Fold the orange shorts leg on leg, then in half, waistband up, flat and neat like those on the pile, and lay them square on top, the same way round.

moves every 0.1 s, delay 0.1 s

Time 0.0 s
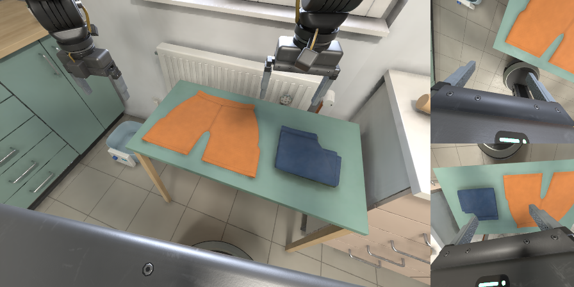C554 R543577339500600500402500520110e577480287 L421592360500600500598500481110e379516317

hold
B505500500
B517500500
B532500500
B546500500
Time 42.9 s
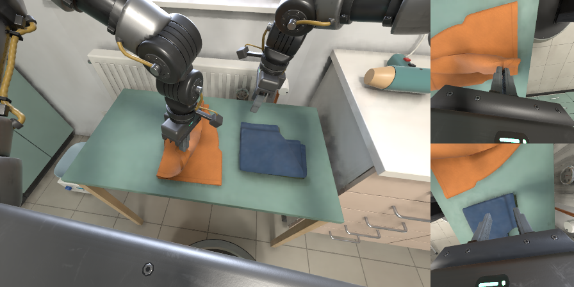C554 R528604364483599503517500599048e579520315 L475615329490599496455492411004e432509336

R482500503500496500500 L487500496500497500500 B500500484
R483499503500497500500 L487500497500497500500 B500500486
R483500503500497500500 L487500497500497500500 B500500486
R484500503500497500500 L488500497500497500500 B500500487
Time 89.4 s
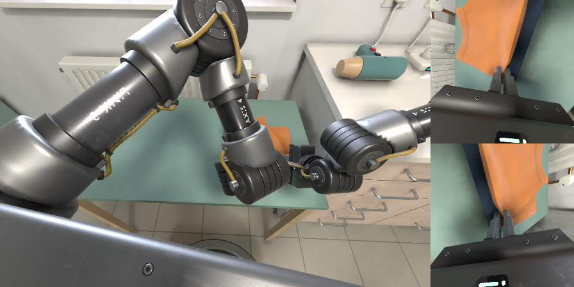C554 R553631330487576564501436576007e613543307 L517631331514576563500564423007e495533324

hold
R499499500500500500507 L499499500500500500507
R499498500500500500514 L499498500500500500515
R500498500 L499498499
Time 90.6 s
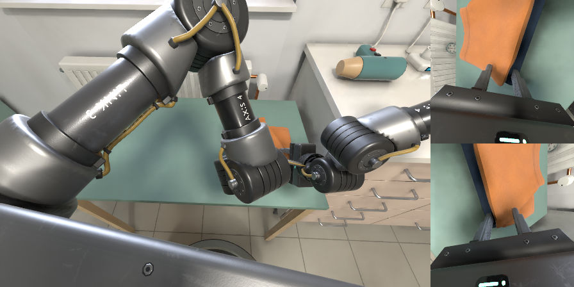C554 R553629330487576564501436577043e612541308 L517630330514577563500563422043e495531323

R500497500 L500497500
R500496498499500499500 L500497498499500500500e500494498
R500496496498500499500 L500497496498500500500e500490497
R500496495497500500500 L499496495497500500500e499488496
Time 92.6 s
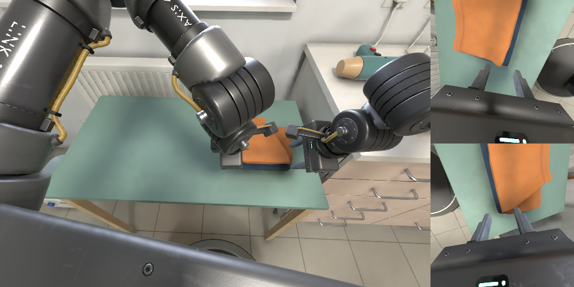C554 R554611320486593533502467594050e616514296 L511611322513594532499533406050e466510331

R504485499492500500500 L479485504492500500500
R504485499493500500500 L477486504493500500500
R504486499493500500500 L476487504493500500500e458500505
R505487499494500500500 L477488504494500501500
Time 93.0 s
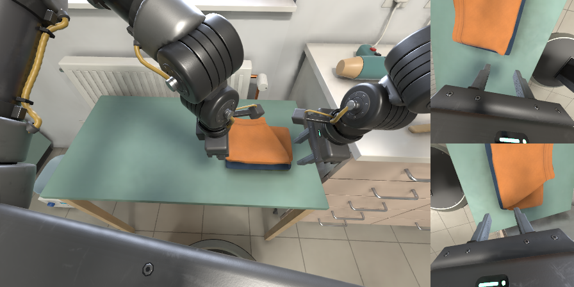C555 R556605320485596522502478597050e619510291 L503605324513597522499522402050e448507334

R505488499495500500500 L476490505494500501500
R504489499495500500500 L476491505495500500500
R504489499495500500500 L476492505495500500500
R504490499496500500500e502493493 L476492505496500500500
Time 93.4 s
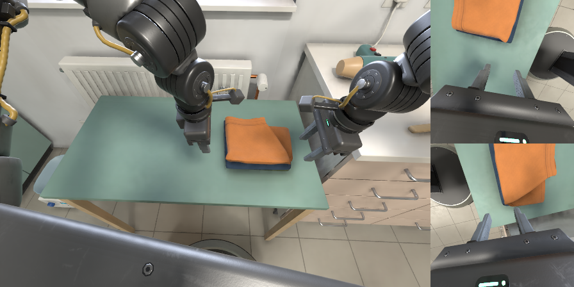C554 R557600319485598514502486599050e620507288 L493601326512598513499513401050e431507335

R504491499496500500500e501493494 L476493505496500501500
R504492499497500500500e501495495 L477494504497500501500
R504493499497500500500e502496496 L478495505497500500500
R503494500497500500500 L480496505498500500500
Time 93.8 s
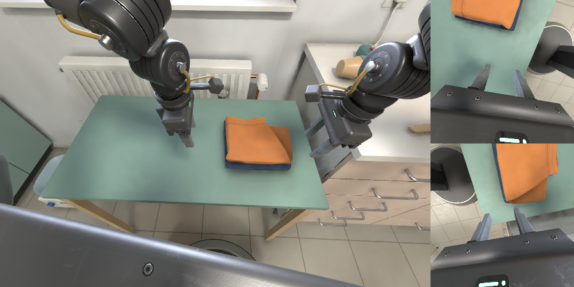C554 R559596319485598509502491600050e621505286 L482597328512599508499508400050e418507333

R503494500498500500500 L482497504498500500500
L489499502
hold
R500500500
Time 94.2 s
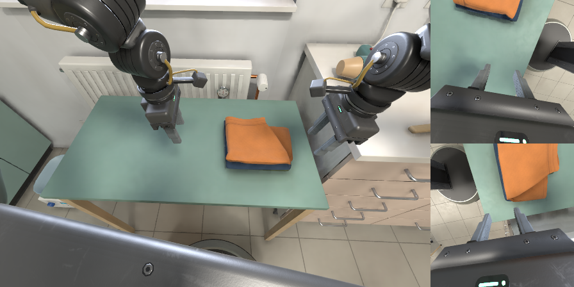C554 R560594319485599506502494600050e622504284 L475596329513599505499505400050e409509331

hold
hold
hold
hold
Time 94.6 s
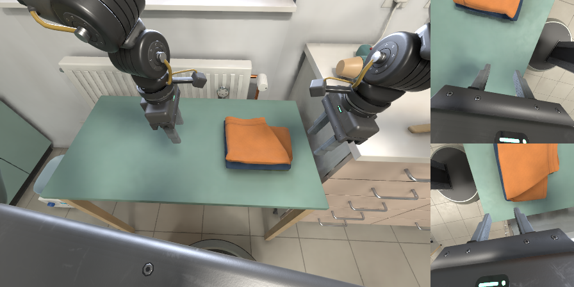C554 R560594319485599506502494600050e621504285 L475596329512599505499505400050e408509331

hold
hold
hold
hold
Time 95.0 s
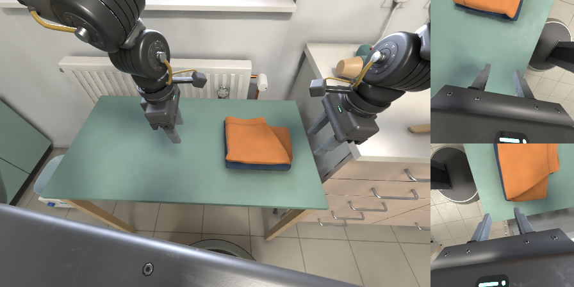C554 R560594319485599506502494600050e621504285 L475596329512599505499505400050e408509331

hold
hold
hold
hold
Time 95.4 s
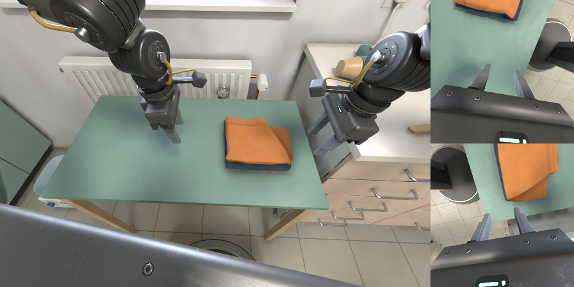C554 R560594319485599506502494600050e621504285 L475596329512599505499505400050e408509331

done
